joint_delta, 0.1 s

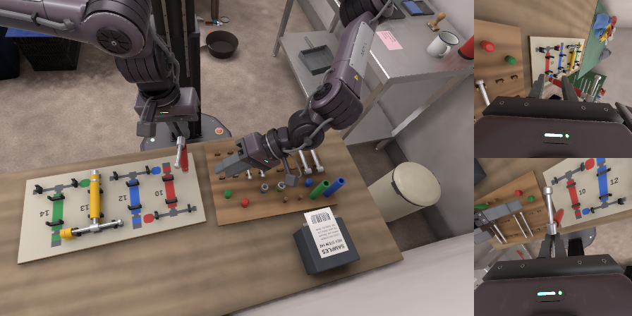R joints 84 33 -90 111 -76 -5 1, 415 -39 1023, 2 20 -98, -26 -95 -20, 7. L joints 49 42 -64 86 -57 13 122, 498 46 962, -1 -76 -65, 0 -65 76, 34. Torso joints 840. Base. Camera 754 -50 1522, -44 21 -87, 23 97 11

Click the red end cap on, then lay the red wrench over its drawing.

R542474453495512504690493 L574452442462428383530500 T502 B500500500
